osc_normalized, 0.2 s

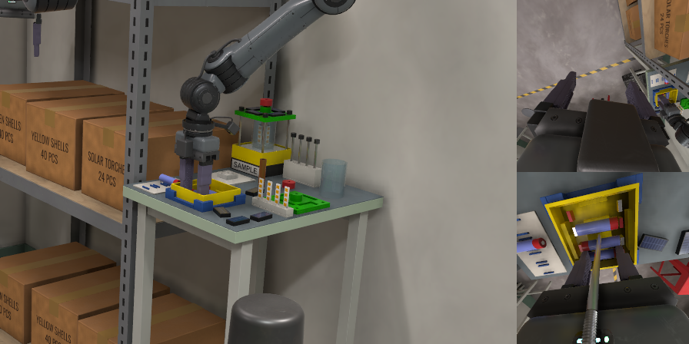R 180 -114 813, 0 0 -100, -86 -51 0, 46. L 392 278 1072, 0 0 -100, 0 -100 0, 94. Base. Camera -1610 218 1339, 94 -25 -25, -24 -97 8

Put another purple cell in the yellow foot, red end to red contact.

[-0.002, 0.002, 0.036, 0.000, 0.000, 0.000, 0.02, 0.000, 0.000, 0.000, 0.000, 0.000, 0.000, -1.00, 0.000, 0.000, 0.000]
